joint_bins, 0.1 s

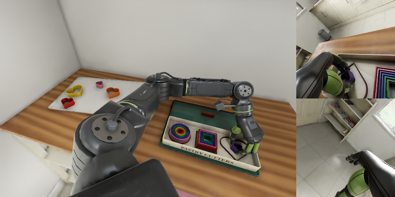R joints 80 104 -48 122 -98 91 -134, 329 -483 270, 1 0 -100, 87 -49 1, 96, tips 15 -12 123, 21 106 124, 4 106 125, -13 107 122, -28 104 102. L joints 68 46 -70 81 109 -75 -65, 492 186 35, -3 -1 -100, 6 100 -1, 25, tips 15 -27 124, 24 -68 125, 6 -67 125, -10 -43 56, -22 -42 51. Torso joints 350. Base. Head 65 41. Camera 57 75 528, 32 69 -65, 91 -42 0

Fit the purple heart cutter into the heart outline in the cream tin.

128 128 128 128 128 128 128 255 128 128 128 128 128 128 128 128 128 128 128 128 128 128 128 128 128 128 128 128 128 128 26 127 130 129 128 126 129 128 127 129 128 128 128 128 128 128 128 128 128 128 128 128
